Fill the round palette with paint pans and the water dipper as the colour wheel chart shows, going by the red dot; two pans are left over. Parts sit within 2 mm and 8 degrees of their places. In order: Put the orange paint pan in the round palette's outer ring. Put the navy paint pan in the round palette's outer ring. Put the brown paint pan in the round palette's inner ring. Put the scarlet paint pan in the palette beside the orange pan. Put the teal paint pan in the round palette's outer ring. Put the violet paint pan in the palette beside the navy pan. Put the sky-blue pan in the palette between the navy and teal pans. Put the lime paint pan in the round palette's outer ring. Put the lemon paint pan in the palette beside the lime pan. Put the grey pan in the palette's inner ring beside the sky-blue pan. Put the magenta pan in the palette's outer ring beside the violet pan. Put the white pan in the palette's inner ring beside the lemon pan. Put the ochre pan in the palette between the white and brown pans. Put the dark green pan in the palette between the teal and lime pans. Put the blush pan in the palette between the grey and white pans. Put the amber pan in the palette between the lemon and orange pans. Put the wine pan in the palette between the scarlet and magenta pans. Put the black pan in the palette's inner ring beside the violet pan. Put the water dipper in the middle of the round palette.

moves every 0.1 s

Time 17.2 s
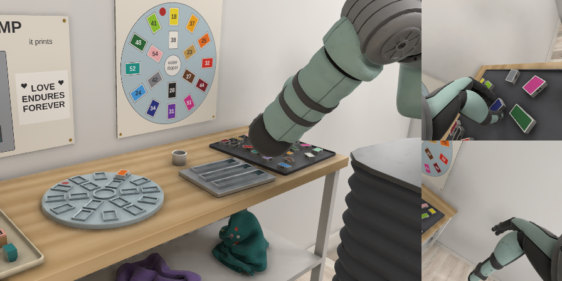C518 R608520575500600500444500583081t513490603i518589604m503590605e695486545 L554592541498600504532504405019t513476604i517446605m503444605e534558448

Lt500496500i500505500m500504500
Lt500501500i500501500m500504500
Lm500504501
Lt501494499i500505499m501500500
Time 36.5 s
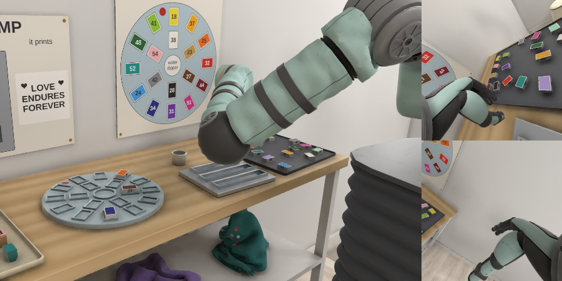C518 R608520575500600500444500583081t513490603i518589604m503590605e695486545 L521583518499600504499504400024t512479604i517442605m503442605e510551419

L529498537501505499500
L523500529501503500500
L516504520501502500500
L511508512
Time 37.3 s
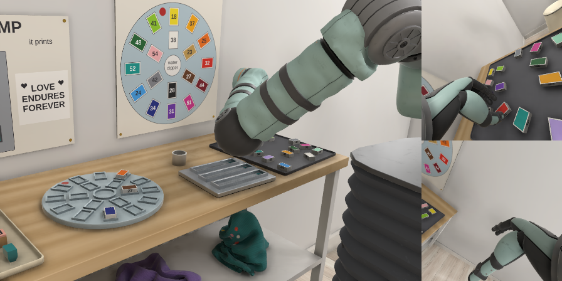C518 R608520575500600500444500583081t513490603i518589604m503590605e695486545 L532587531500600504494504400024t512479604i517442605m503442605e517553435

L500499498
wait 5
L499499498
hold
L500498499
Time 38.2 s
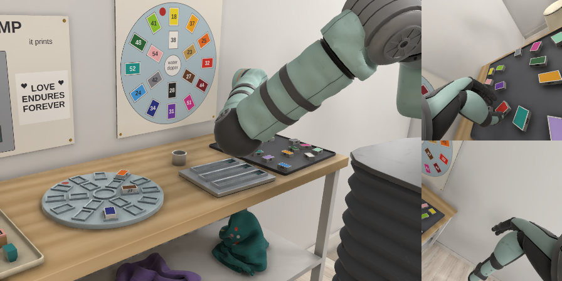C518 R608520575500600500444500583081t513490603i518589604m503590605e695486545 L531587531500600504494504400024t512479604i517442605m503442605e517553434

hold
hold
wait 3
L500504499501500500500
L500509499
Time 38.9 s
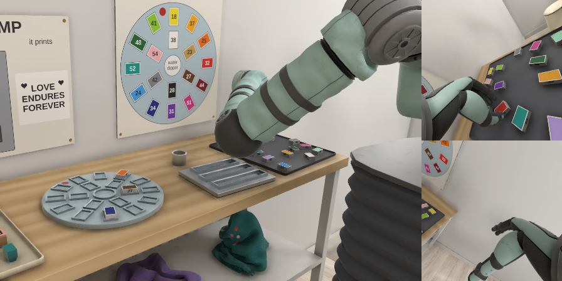C518 R608520575500600500444500583081t513490603i518589604m503590605e695486545 L531589531500600504494504400024t512479604i517442605m503442605e517554434

L501510499
L501508499t500497500i501503500m501502500
L500504499t500495500i501506500m501504500
Lm500504500
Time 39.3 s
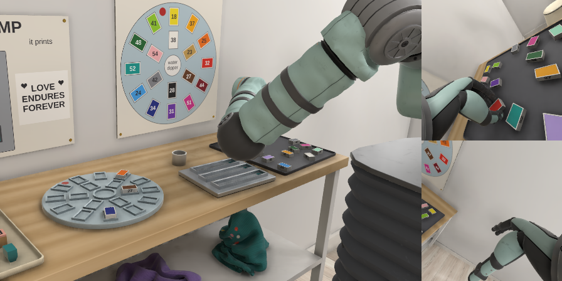C518 R608520575500600500444500583081t513490603i518589604m503590605e695486545 L532592531500600504494504400018t512476604i518446606m504444605e519555433

L500499499t500496500i500506500m500504500
Lt500501500i500501499m500504500
Lt500499500i499503499m500499500
Lt501492498i499506498m500501499
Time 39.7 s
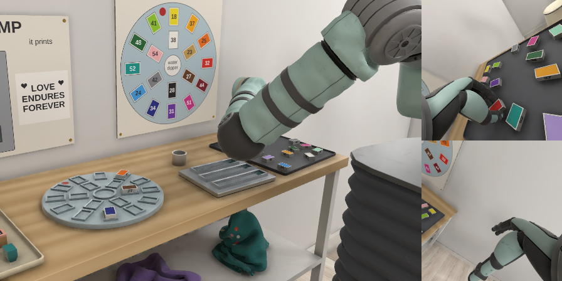C518 R608520575500600500444500583081t513490603i518589604m503590605e695486545 L532592531500600505494505400017t512477605i518448605m504446605e519555434

Lt502485496i499509498m500502499
L500496499t502482494i500511496m500505498
L500492499
L499485498i499512496m500505498
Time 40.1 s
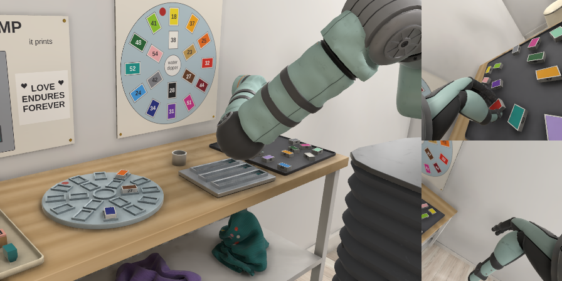C518 R608520575500600500444500583081t513490603i518589604m503590605e695486545 L531590531500600505494505400014t512474604i518448605m503447605e518554434

L497480496500499500500
L493479491500497499500
L488481484500495499500
L481487476500491500500
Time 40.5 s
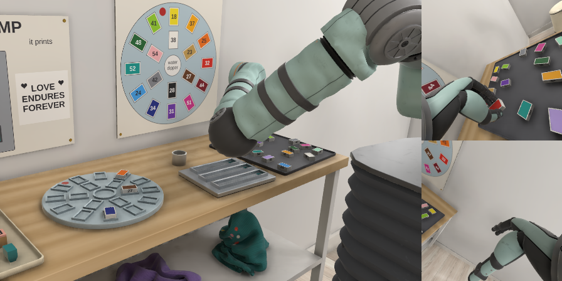C518 R608520575500600500444500583081t513490603i518589604m503590605e695486545 L527582526500600505500505400014t512474604i517448606m503447605e515552431

L473492469500488500500
L466496460500486500500
L461498454500483500500
L457499450500481500500e497499455
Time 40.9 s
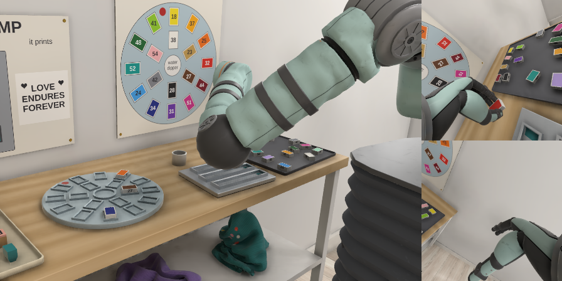C518 R608520574500600500444500583081t513490603i518589604m503590605e695486545 L510581509499600505524505403014t512474604i517448606m503447605e510552414

L455500448499480500500
L455500447499480500500
L455499447499480501500
L455499448499480501500
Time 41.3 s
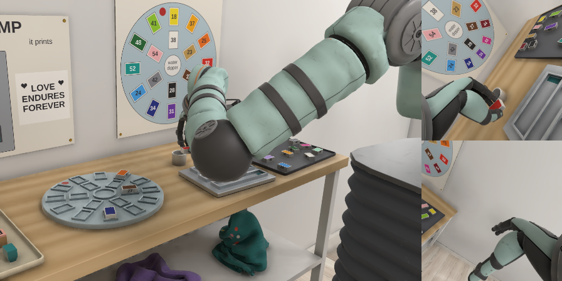C518 R608519574500600500444500583081t513490603i518589604m503590605e695486545 L489581486498600504552505415014t512474604i517448606m503447605e509548393

L457499450499480500500
L462499455499483500500
L467500461500485501500
L474502470500488501500
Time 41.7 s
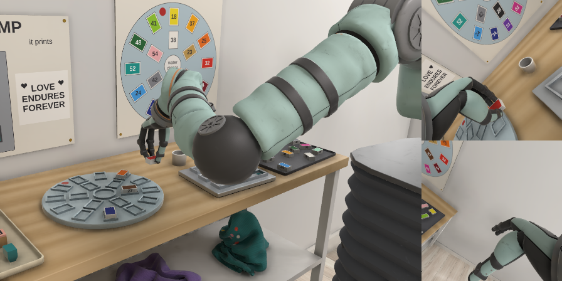C518 R608520574500600500444500583081t513490603i518589604m503590605e695486545 L472581468497600504572505430014t512474604i517448606m503447605e510543380

L481505478499491501500t501485495
L489510486499495501500
L495514492500497500500
L499511497
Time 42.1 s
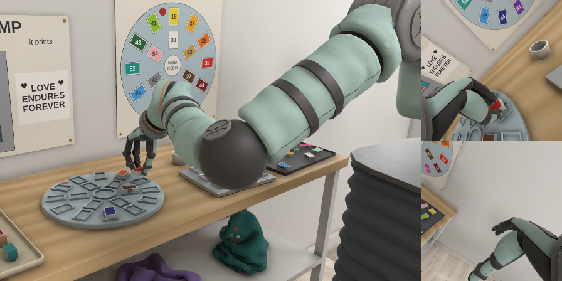C518 R608520574500600500444500583081t513490603i518589604m503590605e694486545 L467586463497600503577504436014t512474604i517448606m503447605e512544377

L500506499
L501503499
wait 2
L501498500
hold
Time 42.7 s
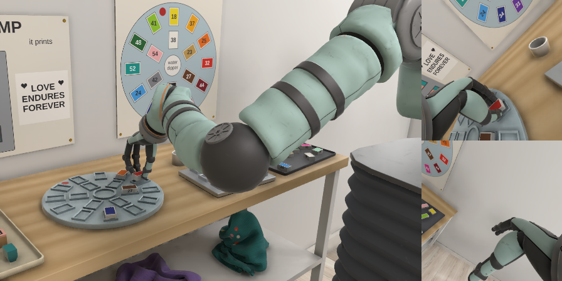C518 R608520574500600500444500583081t513490603i518589604m503590605e694486545 L467588463497600503577504436014t512474604i517448606m503447605e513545377

hold
hold
L501498500
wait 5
L501500500500499500500
L502501500500498499500
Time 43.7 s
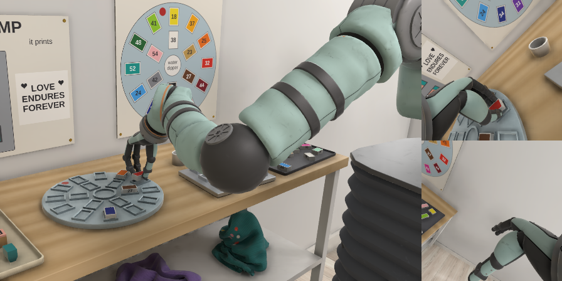C518 R608520574500600500444500583081t513490603i518589604m503590605e694486545 L467588464497600503577504437014t512474604i517448606m503447605e513545378

L501502500
L501503500
L501503499501500500500
L501502499
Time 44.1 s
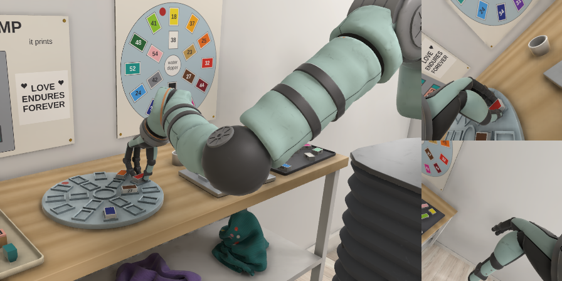C518 R608519574500600500444500583081t513490603i518589604m503590605e694486545 L467590464498600504578504437014t512474604i517448606m503447605e513546378

hold
L501501500
hold
hold
L501500500t501489497i500509497m500504499
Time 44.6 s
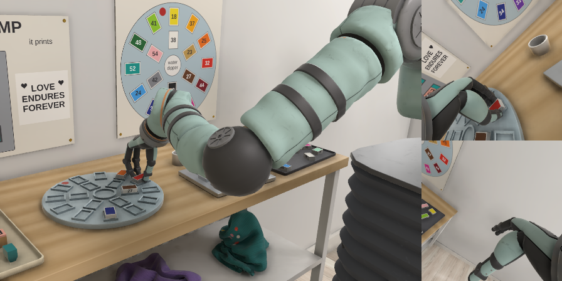C518 R608520574500600500444500583081t513490603i518589604m503590605e694486546 L467590464498600504578504437014t511474604i517448606m503447605e513546378

L501499500t500496499i500503499m500501499
Lt500501500i500499500m500499500
Lt500501500i500498500m500498500
Lt500501500i500498500m500498500
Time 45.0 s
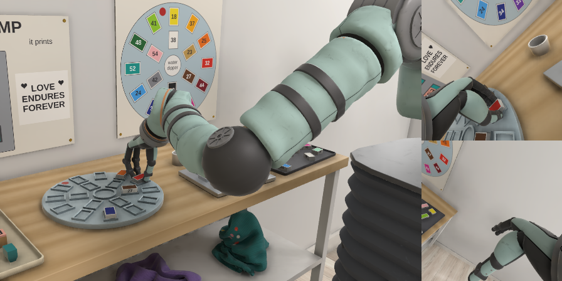C518 R608520574500600500444500583081t513490603i518589604m503590605e694486546 L467590464498600504578504437018t511476604i517447606m503446605e513546378

Lt500502500i500498500m500497500
L501496499t500503500i500497500m500497500
L501492499m500499500
L502487501t501502500i500497500m500499500
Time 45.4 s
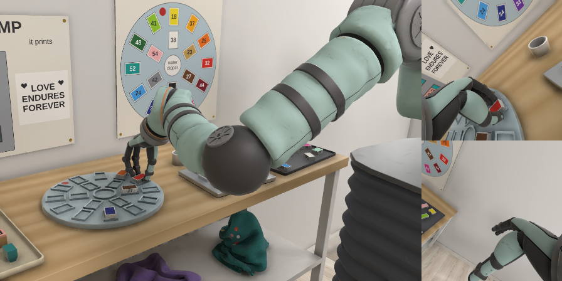C518 R608520574500600500444500583081t513490603i518589604m503590605e694486545 L468589464498600504578504437023t511479604i517444606m503443605e513545378

L505483504500501500500
L512485510500503500500
L520490517500504500500t501500500
L528494524500506500500
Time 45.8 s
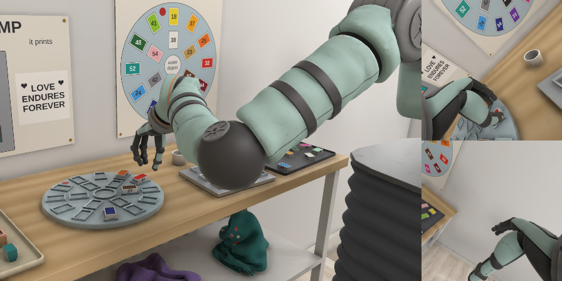C518 R608519574500600500444500583081t513490603i518589604m503590605e694486545 L473584468498600504575504434025t512479604i517442606m503442605e512545379

L535497531500508500500e501514521
L542499538500509500500e503518528
L548498543500511500500e503518534
L551498545500512500500
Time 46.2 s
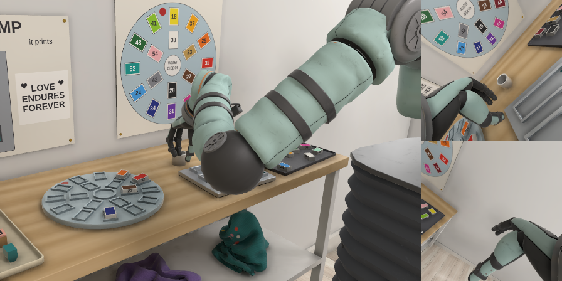C518 R608519574500600500444500583081t513490603i518589604m503590605e694486545 L492583484498600503565504424025t512479604i517442606m503442605e513552391

L552498546500512500500
L552498546500512500500
L551498545500512500500
L548499542501511499500
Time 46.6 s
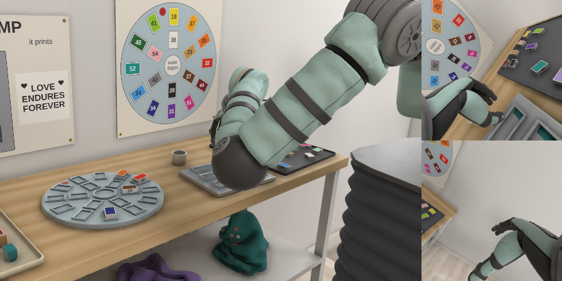C518 R608520574500600500444500583081t513490603i518589604m503590605e694486545 L515583504498600503550504414025t512479604i517442606m503442605e517559411

L545498539501510500500
L538499533501508500500
L530500526500507500500
L522504518500505499500
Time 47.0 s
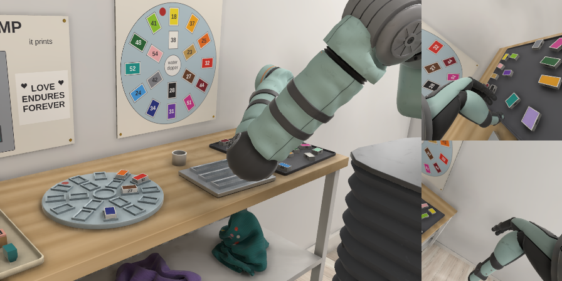C518 R608520575500600500444500583081t513490603i518589604m503590605e695486545 L533583519498600503538504408025t512479604i517442606m503442605e524561427

L514507511501503499500
L506506505501502500500
L502504501
L500502499
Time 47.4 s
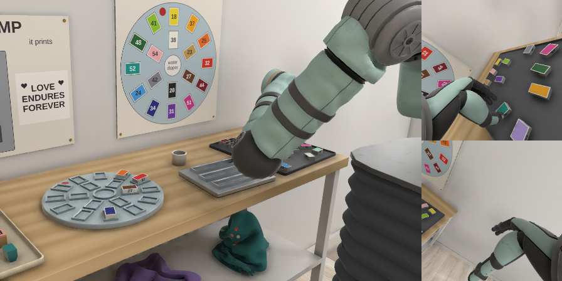C518 R608520575500600500444500583081t513490603i518589604m503590605e695486545 L537587522498600504535504407025t512479604i517442606m503442605e526562429

hold
hold
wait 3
L499499498
hold
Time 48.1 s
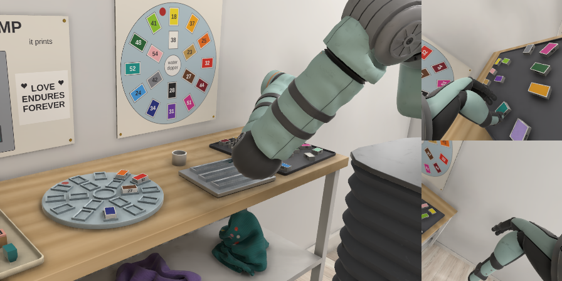C518 R608520575500600500444500583081t513490603i518589604m503590605e695486545 L537587522498600504535504407025t512479604i517442606m503442605e526562429

L500498498
hold
hold
L500504499
L500509500
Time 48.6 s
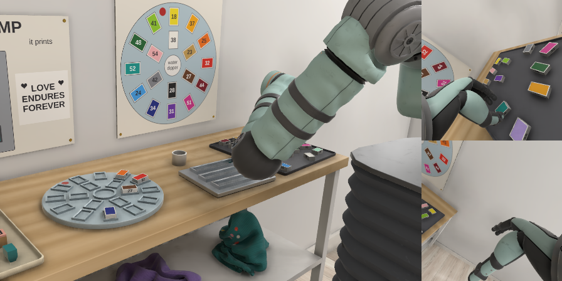C518 R608520575500600500444500583081t513490603i518589604m503590605e695486545 L537588522498600504535504407025t512479604i517442606m503442605e526562429

L500510500
L499508499t500498500i500504499m500502500
L500505499t500495500i500506499m500504500
Li500505500
